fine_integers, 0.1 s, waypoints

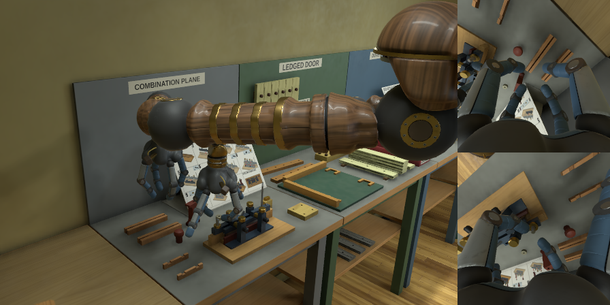R 704 207 101, 0 0 -100, 92 38 0, 32, tips 0 -25 163, 146 0 158, 0 26 163, -146 0 157. L 851 313 168, 0 0 -100, 6 100 0, 56, tips 0 38 179, 38 0 179, 0 -38 179, -38 0 179. Base. Camera -248 854 728, 76 -55 -33, -58 -81 1
70369,20660,10081,-17450,-26092,19,3172,0,-2546,16306,14579,-6,15779,-35,2586,16299,-14552,-29,15746,85112,31277,16753,-985,-31374,33,5626,0,3797,17871,3818,-18,17913,1,-3790,17905,-3826,-24,17880,0,0,0

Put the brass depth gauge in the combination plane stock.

70602,19881,11874,-17551,-25974,16,3074,0,-2499,16256,14585,-6,15806,-35,2601,16294,-14535,-32,15770,85046,31211,16715,-1115,-31387,-5,5609,0,3793,17875,3804,-5,17918,21,-3871,17907,-3802,-11,17877,-21,-6,-1
